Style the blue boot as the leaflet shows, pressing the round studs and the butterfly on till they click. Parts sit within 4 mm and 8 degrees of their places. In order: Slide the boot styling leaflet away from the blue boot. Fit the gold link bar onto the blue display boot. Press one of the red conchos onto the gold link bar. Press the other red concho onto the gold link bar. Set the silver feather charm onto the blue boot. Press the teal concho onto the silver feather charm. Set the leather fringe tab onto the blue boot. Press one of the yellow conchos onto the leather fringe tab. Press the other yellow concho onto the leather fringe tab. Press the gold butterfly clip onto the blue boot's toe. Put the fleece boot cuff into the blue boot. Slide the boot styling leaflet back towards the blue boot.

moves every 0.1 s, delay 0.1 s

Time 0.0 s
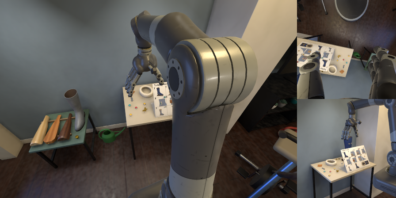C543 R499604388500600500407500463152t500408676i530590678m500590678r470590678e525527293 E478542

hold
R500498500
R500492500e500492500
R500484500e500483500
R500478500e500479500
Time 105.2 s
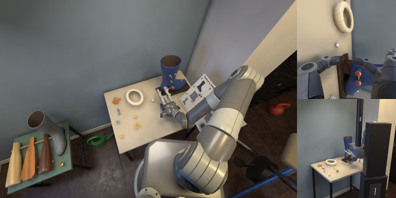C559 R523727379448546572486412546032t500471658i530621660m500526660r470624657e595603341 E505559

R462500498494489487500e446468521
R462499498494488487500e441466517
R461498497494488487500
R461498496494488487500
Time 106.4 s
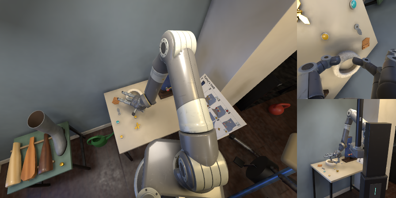C559 R469729371462588527419454536032t500471658i530621660m500526660r470624657e517572341 E505559

R458507491493490486500
R461509492493490485500
R465509493493490485500
R472509494493491486500
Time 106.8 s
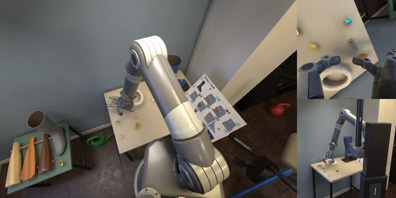C559 R454732368476596514407473527032t500471658i530621660m500526660r470624657e500574334 E505559

R479509496493492486500
R487509498494493488500
R493507498496495491500
R498503499498498495500
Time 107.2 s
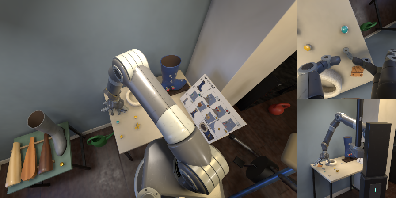C559 R444736365497600501401497515032t500471658i530621660m500526660r470624657e486585329 E505559

hold
hold
hold
hold
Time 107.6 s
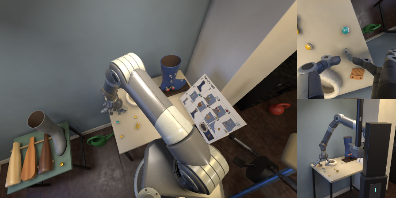C559 R444737365500600500401500514032t500471658i530621660m500526660r470624657e485586329 E505559

R500506499
R501512498
R501516498
R500517498
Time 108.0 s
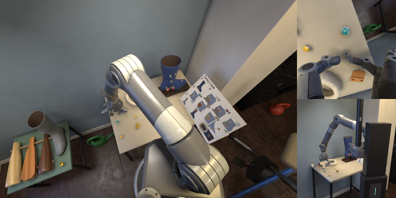C559 R444740365500600500401500514032t500471658i530621660m500526660r470624657e485588330 E505559

R500516498
R500513500
R500509500
R501506500
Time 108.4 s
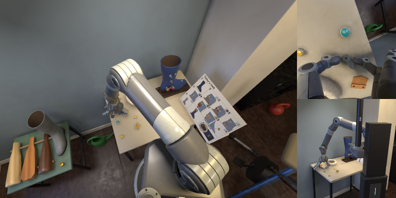C559 R444747364500600500401500514032t500471658i530621660m500526660r470624657e483594330 E505559

R501504500
hold
hold
Rt500505500i500503497m500496500
Rt500506500m500495500
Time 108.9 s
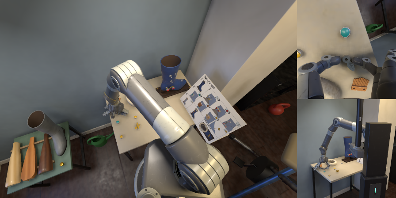C559 R444749364500600500401500514032t500471658i530621660m500526660r470624657e483595331 E505559

Rm500495500
Rt500504500i500504496m500495500
Rm500495500
Rt500503500m500495500
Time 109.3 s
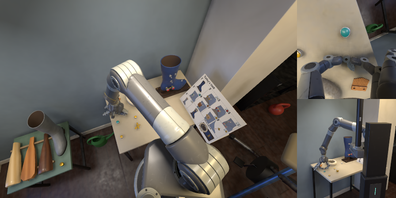C559 R444748364500600500401500514021t500477658i530620661m500521660r470624657e483595331 E505559

Rt500503500m500495500
Rt500500499m500498499
Rt500502498i500503498m500495497r500498502
Ri500501499r500496503
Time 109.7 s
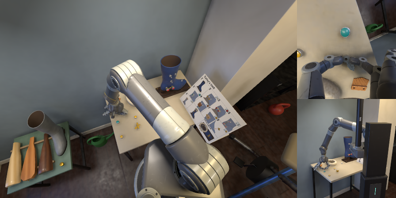C559 R444748364500600500401500514016t500478658i530620661m500517660r470624657e483595331 E505559

Rt500503498i500499501m500495498r500495504
Ri500497503m500494498r500496503
Rt500504498i500495504m500493497r500492506
Rt500505498r500492506
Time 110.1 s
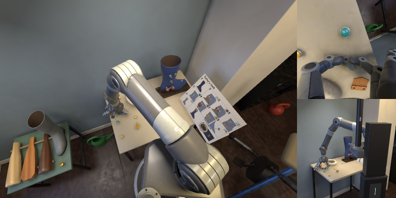C559 R444748364500600500401500514015t500478658i530619662m500517660r470619662e483595331 E505559

Ri500496503m500492497r500492506
Rt500506497i500495504m500491496r500492505
Ri500494504m500490495
Rt500507497m500489495r500493505
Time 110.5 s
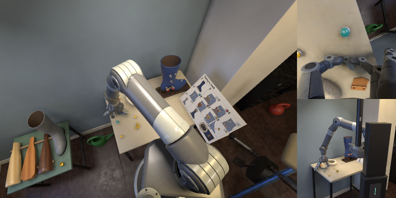C559 R444748364500600500401500514015t500478658i530614666m500517660r470611667e483595331 E505559

Ri500497502m500488494r500492505
R501500500t500508496i500494504
R501496500
R501492499499501500500r500492505
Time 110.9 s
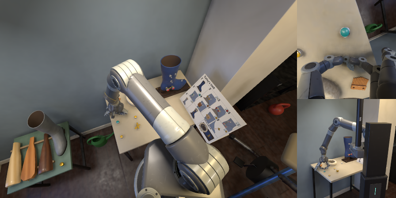C559 R444747364499600500401499514015t500478658i530606671m500517660r470607670e484594331 E505559

R501487499501503501500r500492505
R502483500503507503500
R504482498504511505500
R506485498505514507500
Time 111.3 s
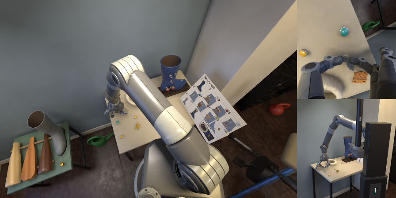C559 R445742364496600504402495521015t500478658i530604672m500517660r470600675e485588330 E505559

R509487497506515508500
R512487497506515509500
R515487497506514509500
R517488497505514509500
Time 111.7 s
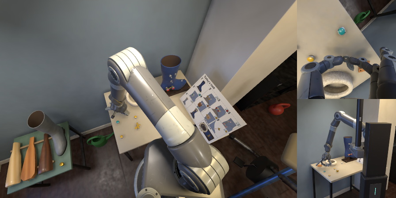C559 R450735363484597516413478544015t500478658i530604672m500517660r470599675e487576326 E505559

R519488496505514510500
R520489496504515511500
R521490496504514511500
R523491496504513511500
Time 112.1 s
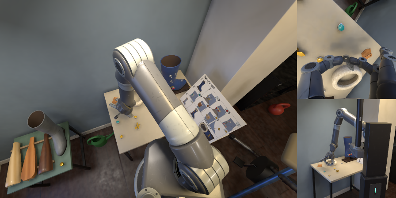C559 R457730362474593526428463559015t500478658i530604672m500517660r470599675e492571326 E505559

R522491497503513512500
R522492498503513513500
R523494499503513513500
R522495499502513513500
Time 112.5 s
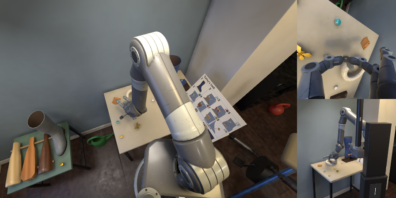C559 R467726361464586537449449569015t500478658i530604672m500517660r470599675e504569333 E505559

R520496501502512514500
R519497502501512514500
R519498502501512514500
R519498504501511515500
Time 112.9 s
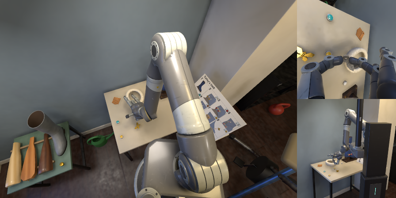C559 R477724362455575549479438576015t500478658i530604672m500517660r470599675e523576345 E505559

R518498504500510515500
R518498505500510515500
R518498506500511516500
R518497507500510516500
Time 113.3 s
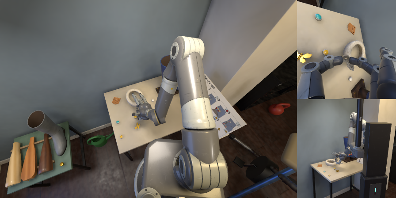C559 R483723364449565556503437577015t500478658i530604672m500517660r470599675e538583350 E505559

R518496507499509516500
R519496507499509516500
R519495508499509516500
R519494508498509516500
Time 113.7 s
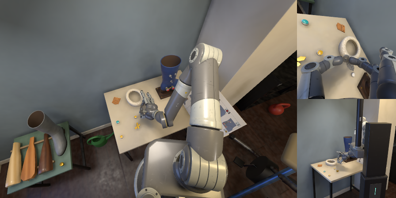C559 R491720367443553563530442576015t500478658i530604672m500517660r470599675e559593352 E505559

R520492508498509516500
R522491508498509517500
R524491509498508517500e539512488
R526491509497508516500e535509486
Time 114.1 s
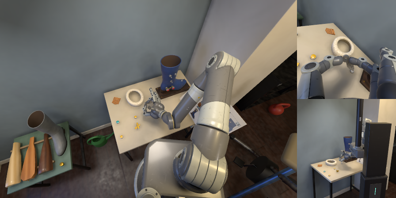C559 R501716371441541569554456572015t500478658i530604672m500517660r470599675e579600349 E505559

R528490509497508516500e536508483
R530490508497508516500
R533490508497508516500
R535489508497508517500
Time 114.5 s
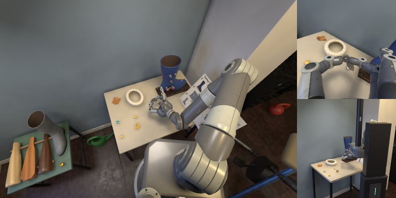C559 R513712376441531575571475566015t500478658i530604672m500517660r470599675e595603342 E505559

R538489509497508517500e532503476
R540490508497507516500
R540491509497507516500
R539491509497508516500
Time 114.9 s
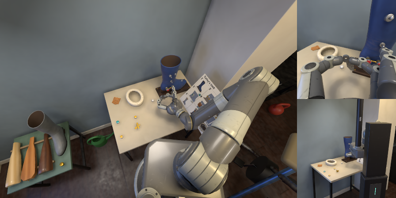C559 R531707380444520580582498557015t500478658i530604672m500517660r470599675e609603331 E505559

R536491509497508516500
R533492511498508516500e521507477
R528494512498509516500e517513480
R523495513498509517500e516515481
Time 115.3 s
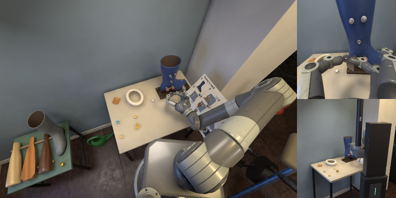C559 R546703385451511586586522546015t500478658i530604672m500517660r470599675e621605319 E505559

R516496515499508517500e513520484
R510497516499508515500e509522488
R504498514499507513500e506520492
R501499510499505510500
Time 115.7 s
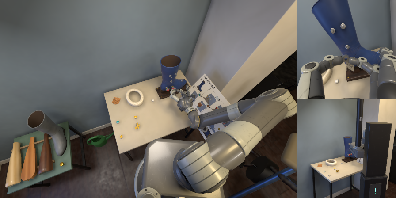C559 R553701391460503592583545535015t500478658i530604672m500517660r470599675e626613312 E505559

R500500505500503505500
hold
hold
hold
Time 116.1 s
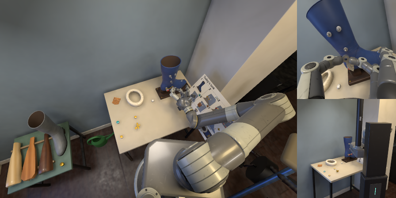C559 R553702393463500593580550532015t500478658i530604672m500517660r470599675e627618311 E505559

R500500500
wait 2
R498500504
R497499509
R495499513
R495499515500499500500
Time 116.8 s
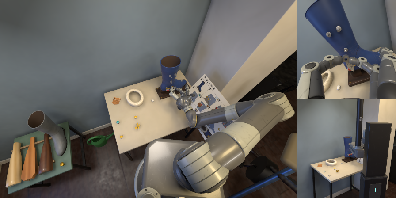C559 R552702395463500593580550532015t500478658i530604672m500517660r470599675e627618312 E505559

R495499515
R495499513
R496499509500500499500
R497499507
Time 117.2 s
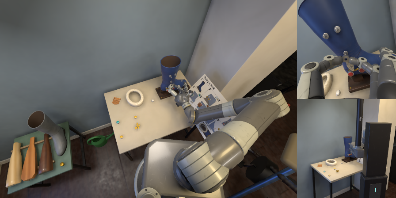C559 R550701402462500593580550533015t500478658i530604672m500517660r470599675e624618315 E505559

R498500505
R498500504
R499500503
R499500503
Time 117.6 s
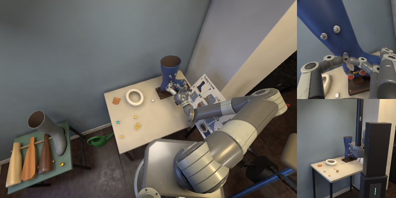C559 R549701404462500593580549533015t500478658i530604672m500517660r470599675e623618317 E505559

R499500503
hold
R500500501
hold
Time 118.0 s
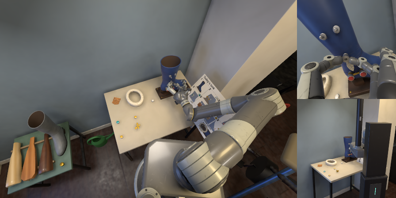C559 R548701406462500593580549533015t500478658i530604672m500517660r470599675e623618317 E505559

hold
R499500502
R498500504
R498500506
R498500505
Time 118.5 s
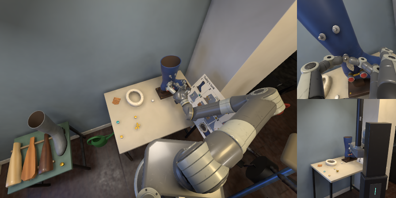C559 R548701407462500593581549533015t500478658i530604672m500517660r470599675e622618318 E505559

hold
R500500501
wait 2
Rt500504498m500494497
Rt500499500m500499500
Rt500498500m500502500
Rt500497500m500503500
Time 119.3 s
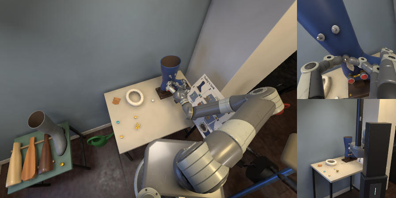C559 R548701408462500593580549533015t500478658i530604672m500516660r470599675e622618319 E505559

Rt500496500m500505500
Rt500496500i500506496m500506500r500507496
Ri500512492m500505500r500514491
Rt500499500i500512492r500514491
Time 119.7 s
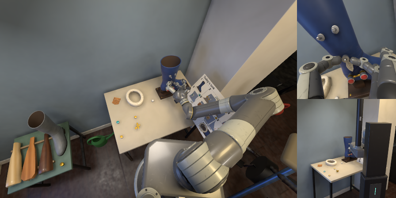C559 R548701408462500593581549533023t500474658i530605672m500521660r470601674e622618319 E505559

Ri500510492r500514490
Ri500509492r500513490
Ri500509492
Ri500509492r500506495
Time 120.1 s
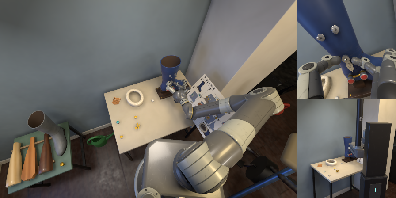C559 R548701408462500593581549533028t500473658i530616664m500524660r470619662e622618319 E505559

Ri500508493
Ri500505496
hold
R500500498
